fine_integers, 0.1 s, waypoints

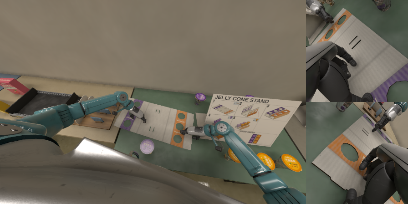R 388 -117 3, 0 10 -99, -1 99 10, 29, tips 16 16 107, 16 77 107, 6 44 74. L 383 229 16, 1 7 -100, -1 100 7, 44, tips 15 -8 118, 15 -91 121, 6 -43 74. Base. Head 19 53. Camera 110 25 665, 56 20 -80, 33 -94 0
38787,-11712,348,-180,31366,1591,2895,1579,1648,10676,1616,7732,10706,615,4354,7404,38320,22913,1614,-107,31305,1022,4413,1523,-803,11780,1528,-9085,12086,617,-4347,7394,0,0,0,3384,9318

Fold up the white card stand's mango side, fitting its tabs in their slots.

38807,-11733,383,-56,31388,1613,2891,1603,1611,10668,1611,7754,10697,616,4356,7417,38362,22875,1284,-112,31277,1401,4686,1510,-847,11778,1543,-9608,12071,619,-4345,7409,-4,-51,1,3266,9340
